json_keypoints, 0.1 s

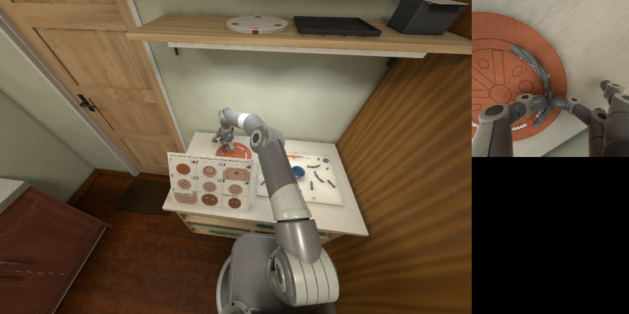R 767 314 887, 8 10 -99, 64 76 12, 7, tips 0 -17 158, 30 100 174, 0 13 160, -30 101 173. Base. Camera 16 164 1703, 63 6 -77, 10 -100 0
{"arm": {"points": [757.5, 302.8, 1005.8, 758.4, 304.0, 885.1, 775.7, 324.4, 888.4], "thumb": [0.0, -17.3, 158.0], "index": [30.3, 99.5, 173.6], "middle": [0.0, 12.9, 160.4], "ring": [-30.3, 100.5, 173.2]}, "base": [0.0, 0.0, 0.000]}

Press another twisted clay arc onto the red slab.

{"arm": {"points": [756.1, 301.9, 1002.6, 759.3, 305.8, 882.3, 772.1, 320.9, 884.8], "thumb": [0.0, -14.3, 156.4], "index": [30.3, 100.0, 173.6], "middle": [0.0, 7.0, 157.6]}}
